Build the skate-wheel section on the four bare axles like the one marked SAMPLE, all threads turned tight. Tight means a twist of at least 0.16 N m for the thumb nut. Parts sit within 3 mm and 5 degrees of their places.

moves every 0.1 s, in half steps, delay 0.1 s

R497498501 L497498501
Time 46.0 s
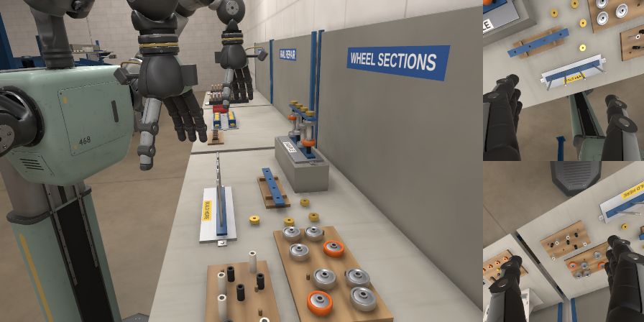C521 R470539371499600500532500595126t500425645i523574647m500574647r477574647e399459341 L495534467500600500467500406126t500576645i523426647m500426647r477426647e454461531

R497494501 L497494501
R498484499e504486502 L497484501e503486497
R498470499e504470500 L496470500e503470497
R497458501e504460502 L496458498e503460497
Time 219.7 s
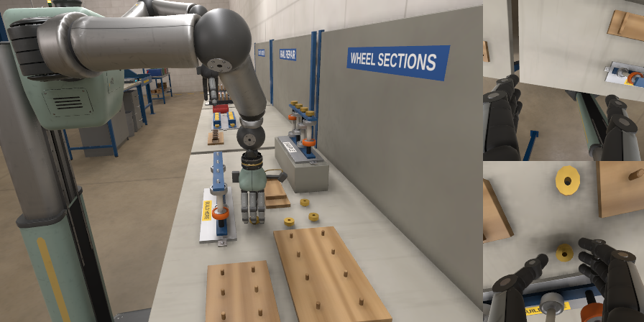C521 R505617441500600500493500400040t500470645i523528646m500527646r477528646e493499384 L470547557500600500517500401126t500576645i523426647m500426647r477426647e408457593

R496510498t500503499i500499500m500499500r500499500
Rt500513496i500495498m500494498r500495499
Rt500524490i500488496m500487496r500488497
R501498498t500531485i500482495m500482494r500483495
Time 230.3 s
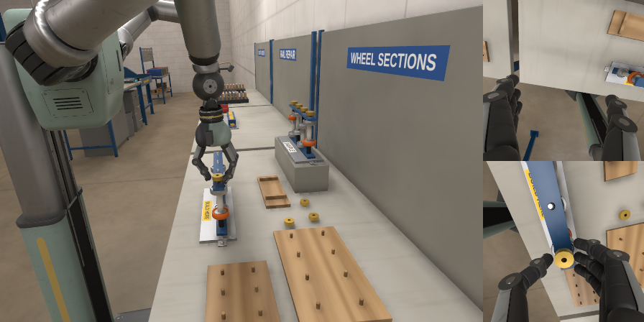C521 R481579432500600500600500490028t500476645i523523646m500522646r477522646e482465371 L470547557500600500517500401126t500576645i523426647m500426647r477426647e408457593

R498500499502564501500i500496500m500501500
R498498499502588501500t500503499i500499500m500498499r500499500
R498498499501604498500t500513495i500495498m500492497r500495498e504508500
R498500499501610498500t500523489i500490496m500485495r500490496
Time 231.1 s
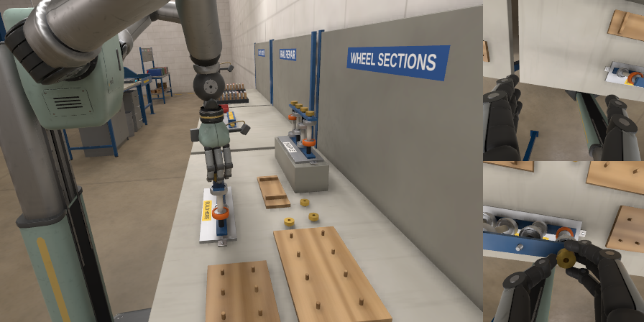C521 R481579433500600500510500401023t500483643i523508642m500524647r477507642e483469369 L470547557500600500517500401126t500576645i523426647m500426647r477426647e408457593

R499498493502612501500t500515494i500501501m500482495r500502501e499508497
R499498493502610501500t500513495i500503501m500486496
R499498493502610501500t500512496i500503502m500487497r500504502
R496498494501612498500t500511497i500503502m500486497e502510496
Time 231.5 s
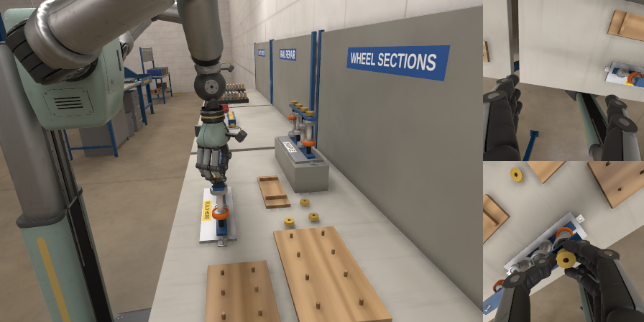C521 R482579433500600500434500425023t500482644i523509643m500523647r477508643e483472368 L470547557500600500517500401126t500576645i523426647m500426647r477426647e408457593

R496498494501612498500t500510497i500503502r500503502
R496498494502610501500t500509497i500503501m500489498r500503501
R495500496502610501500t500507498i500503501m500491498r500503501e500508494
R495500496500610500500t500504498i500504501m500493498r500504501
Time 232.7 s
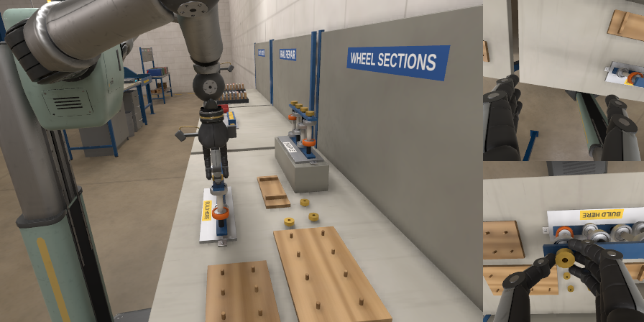C521 R481579431500600500509500600024t500481644i523514645m500522647r477513645e483478364 L470547557500600500517500401126t500576645i523426647m500426647r477426647e408457593

R497500501500612500500t500510497
R497500501501612498500t500508497m500490497
R497498501503602499500t500507497i500501500r500501500
R498498499502564501500t500506498i500502501m500491498r500502501e499502502
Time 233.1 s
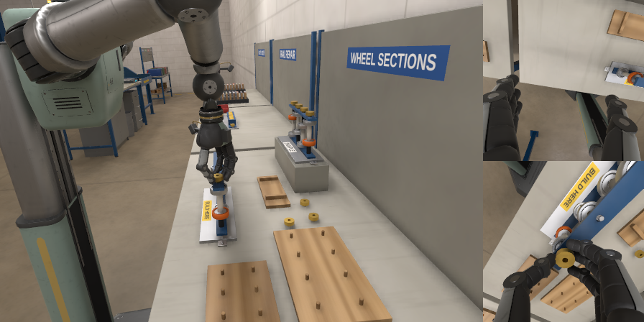C521 R481579431500600500580500560024t500481645i523513645m500523647r477512645e484479364 L470546557500600500517500401126t500576645i523426647m500426647r477426647e408457593

R500500500500524500500m500492498
Rm500490497
hold
Rt500505499m500493499
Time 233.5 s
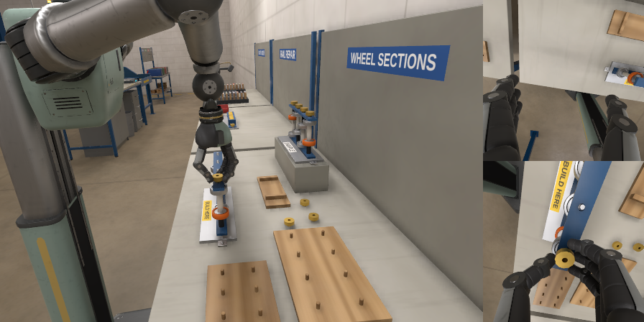C521 R481579432500600500590500544024t500480645i523515646m500522647r477514646e484479365 L470547557500600500517500401126t500576645i523426647m500426647r477426647e408457593

R499500497500498500500t500502500m500498500
R499498497500496500500t500500499m500501500
R498500499500496500500t500499500i500501500r500501500
R498500499500492500500i500502500m500501500r500502500
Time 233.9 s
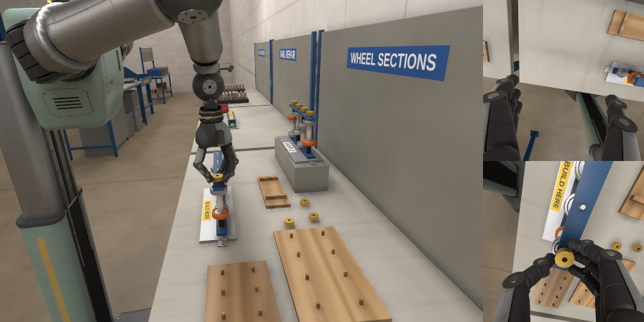C521 R481579432500600500589500546027t500479645i523515646m500523647r477514646e484479364 L470547557500600500517500401126t500576645i523426647m500426647r477426647e408457593

R499500497500466500500t500499500m500501500
R499498497500434500500t500497500i500504500m500503500r500504500
R499498497500410500500t500493499i500508500m500506499r500509500
R499498497498396499500t500494500i500508501m500504500r500509501e500490504
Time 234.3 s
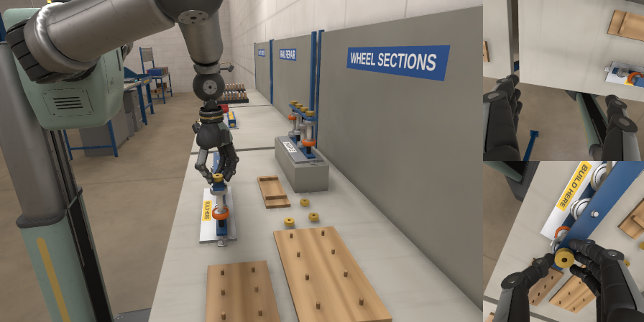C521 R481579431500600500561500579032t500476645i523519646m500526647r477518646e484479364 L470547557500600500517500401126t500576645i523426647m500426647r477426647e408457593

R499500497498390499500t500496500m500501500r500507501
R498500499498388499500i500504501m500499500r500504501e500490504
R498500499499390502500i500502500
R500498500499390502500e500490506
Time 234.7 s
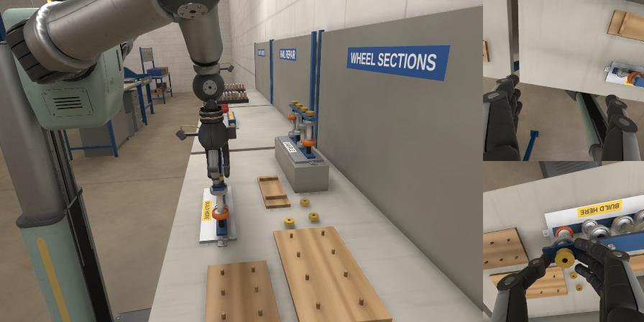C521 R481579431500600500482500598037t500473645i523525647m500527647r477525647e483477365 L470547557500600500517500401126t500576645i523426647m500426647r477426647e408457593

R500498500498390499500
R499498497498388499500m500499500
R498498499500388500500e498492504
R498500499500388500500
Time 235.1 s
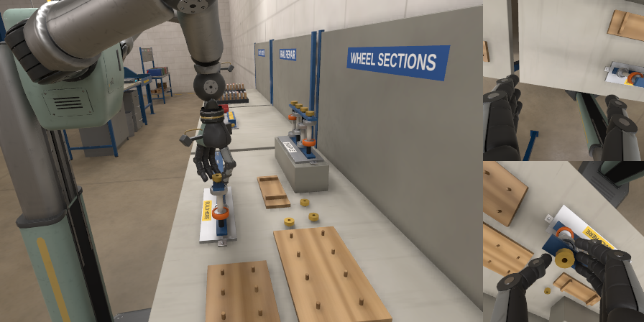C521 R481579432500600500415500552036t500473645i523526647m500526647r477525647e483474366 L470547557500600500517500401126t500576645i523426647m500426647r477426647e408457593

R498500499498390499500
R498500499498390499500e501490509
R498498499498390499500
R497498501499388502500
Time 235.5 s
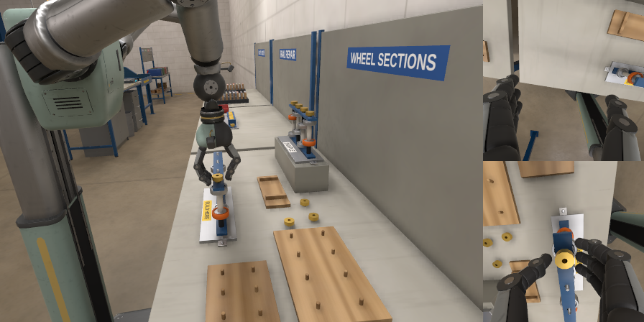C521 R481579432500600500404500472036t500473645i523526647m500526647r477525647e483472367 L470547557500600500517500401126t500576645i523426647m500426647r477426647e408457593

R497498501499388502500e500490506
R498498499500390500500
R496498498498388499500
R496500498498388499500e501490509
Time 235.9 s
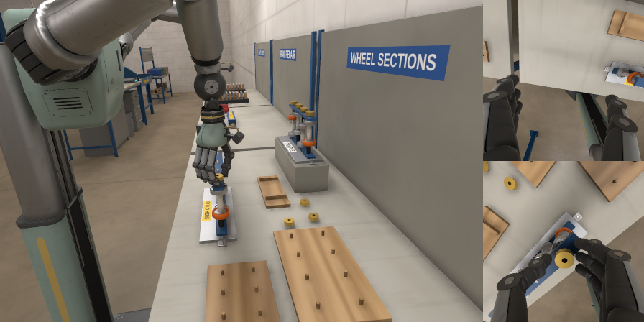C521 R481579432500600500457500410036t500473645i523526647m500526647r477525647e483471368 L470547557500600500517500401126t500576645i523426647m500426647r477426647e408457593

R496500498500388500500
R496498498500390500500e498488504
R496498498500390500500
R496500498500390500500
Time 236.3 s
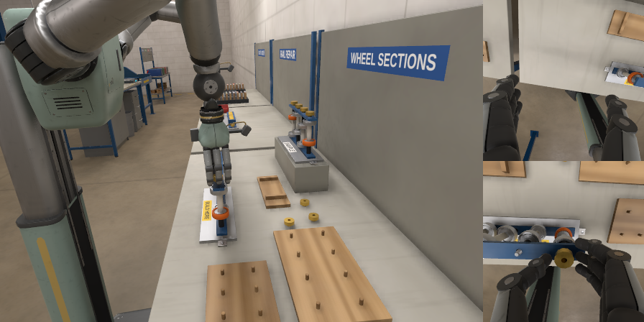C521 R481579432500600500538500408036t500473645i523526647m500526647r477525647e483468369 L470546557500600500517500401126t500576645i523426647m500426647r477426647e408457593

R496500498498388499500e499490508
R497498497498388499500
R497498497500390500500
R499498497500398500500e498490506
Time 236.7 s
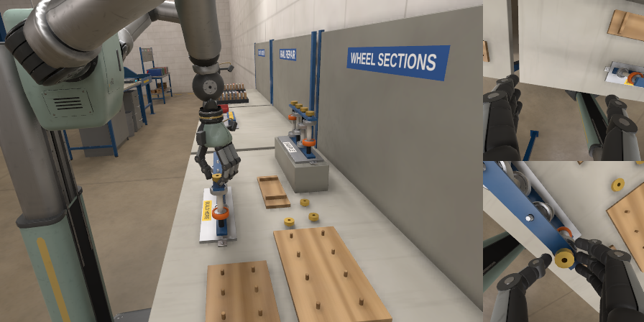C521 R481579432500600500594500467036t500473645i523526647m500526647r477525647e482466370 L470547557500600500517500401126t500576645i523426647m500426647r477426647e408457593

R499498497498436499500
hold
hold
hold
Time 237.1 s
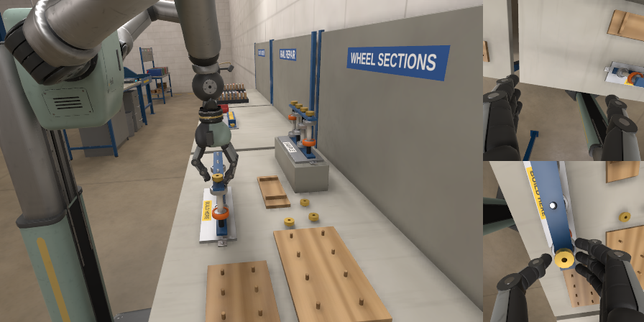C521 R481579432500600500600500495036t500473645i523526647m500526647r477525647e482465371 L470547557500600500517500401126t500576645i523426647m500426647r477426647e408457593

Rt500502500i500498500m500497500r500498500
R498500499502502501500t500505500i500495500m500494500r500495500
R498500499502504501500r500495500
R498498499500508500500t500505500i500495500m500494500r500494500
R498498499500536500500t500505500i500495500m500499500
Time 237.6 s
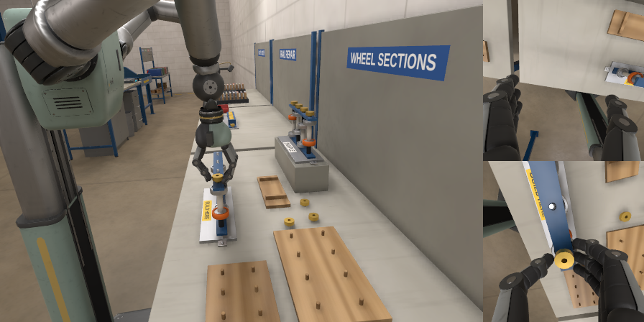C521 R481579432500600500600500491027t500477645i523521647m500522647r477521647e482465371 L470547557500600500517500401126t500576645i523426647m500426647r477426647e408457593

R496500498500566500500t500507498i500497499m500495498r500497499
R496500498500590500500t500517493i500492497m500489496r500492497
R498498499501604498500t500524488i500489495m500483494r500488495e503508499
R501498498503610499500t500521490m500484494r500491496
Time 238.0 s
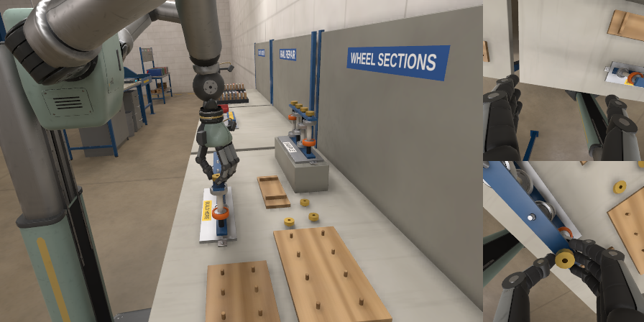C521 R481580432500600500576500435023t500482644i523513644m500522647r477513644e483467370 L470547557500600500517500401126t500576645i523426647m500426647r477426647e408457593

R501498498503612499500t500519491i500494498m500482494r500493498e502508496
R502498496500612500500t500517493i500498500r500498500
R500498494500610500500t500515494i500500501m500482495r500500501
R500498494502612501500t500513495i500502502m500483495r500502501e499510491
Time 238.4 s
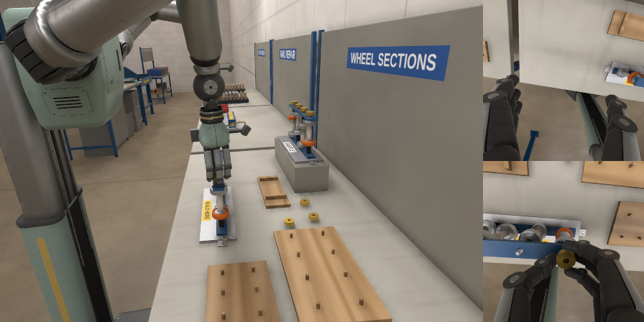C521 R481580433500600500502500400023t500483643i523508642m500523647r477507643e483470369 L470547557500600500517500401126t500576645i523426647m500426647r477426647e408457593

R498498495503610499500t500512496i500503502m500486496r500503501
R498498495503610499500t500510497m500487497
R498498495502612501500t500508497i500503501m500488497r500503501e499510491
R497498497502612501500t500507498i500503501m500489498r500503502
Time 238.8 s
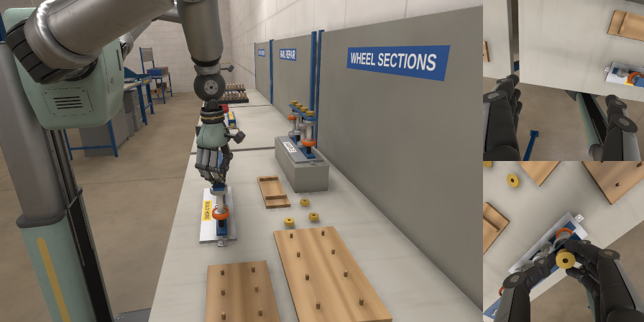C521 R482580432500600500427500432023t500481644i523511644m500522647r477510644e483472367 L470547557500600500517500401126t500576645i523426647m500426647r477426647e408457593

R497498497500612500500t500506498i500504501m500491498r500504502
R497498497500612500500t500505498e502508496
R497500497503612499500t500504499i500503501m500492498
R496500498503610499500r500502501
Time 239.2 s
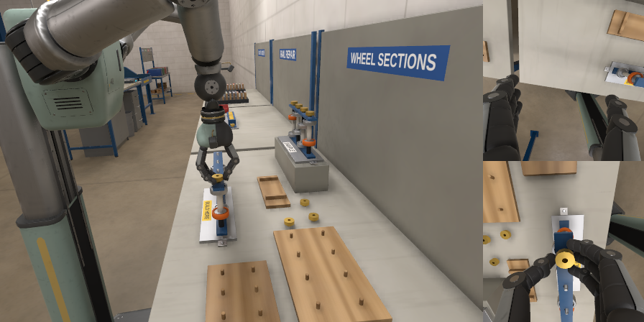C521 R482580432500600500400500509024t500481645i523514645m500522647r477513645e483474366 L470547557500600500517500401126t500576645i523426647m500426647r477426647e408457593

R496498498500612500500m500491497r500502500e503506497
R497500497500612500500t500505498m500492498
R498500499501610498500t500504498i500501500m500493498e503508499
R498498499503610499500
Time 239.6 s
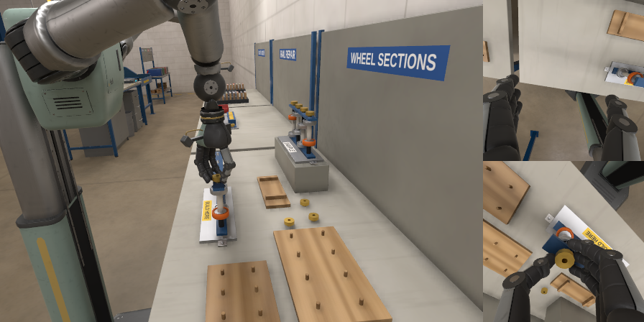C521 R481580432500600500440500580024t500480645i523516646m500521647r477515645e484476366 L470547557500600500517500401126t500576645i523426647m500426647r477426647e408457593

R497500497503610499500t500506498i500499500m500491498r500499500e500508496
R497500497502610501500t500510496i500498499m500490497r500497499
R498498499500612500500t500512496i500496499m500488497r500496499
R498498499500612500500m500488496e502506501
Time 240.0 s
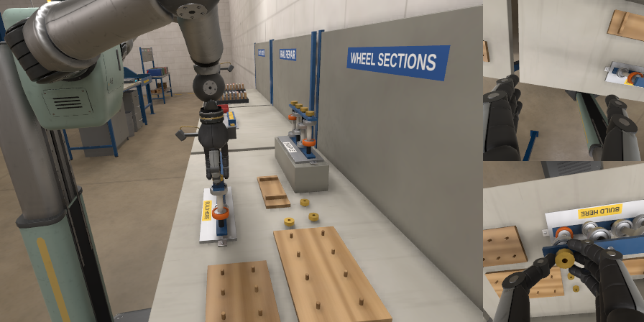C521 R481580431500600500519500598024t500481644i523514645m500522647r477513645e484478365 L470547557500600500517500401126t500576645i523426647m500426647r477426647e408457593

R498500499501610498500m500487496
R498498499501612498500
R498498499503604499500t500509497i500501500m500489497e500504500
R500500500502566501500t500507497m500490497r500501500
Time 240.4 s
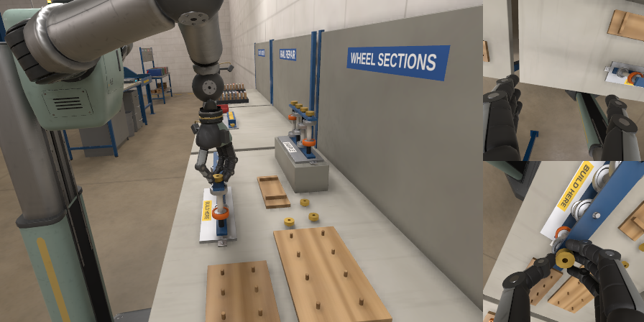C521 R481580432500600500584500554023t500481644i523512645m500522647r477511645e484479364 L470546557500600500517500401126t500576645i523426647m500426647r477426647e408457593

R501498498500524500500t500506498
Ri500502501m500491498r500502501
Rt500507498i500501500m500490497
Rt500506498m500492498r500501500
R499500497500498500500t500502499i500499499m500497499r500499499
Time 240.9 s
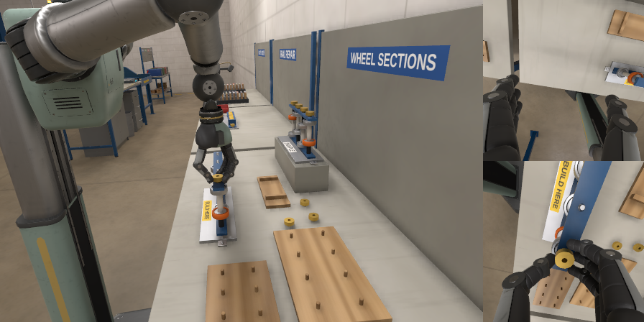C521 R481580432500600500590500544024t500480645i523514645m500521647r477513645e484479365 L470547557500600500517500401126t500576645i523426647m500426647r477426647e408457593

R499500497500496500500t500499500m500501500r500499499
Ri500501500r500501500
R499498497500490500500t500499500m500501500
R499498497500464500500t500499500i500502501m500501500
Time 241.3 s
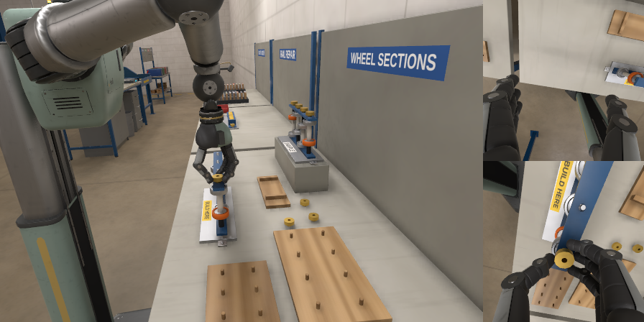C521 R481580432500600500588500548027t500479645i523514645m500523648r477513645e484479365 L470547557500600500517500401126t500576645i523426647m500426647r477426647e408457593

R498498499500434500500t500497500i500504501m500503500r500504501
R498500499500410500500t500493500i500509501m500505500r500510501
R499500497500396500500t500494500i500509501m500503499r500510501e498490499
R499498497498390499500i500508501r500509501
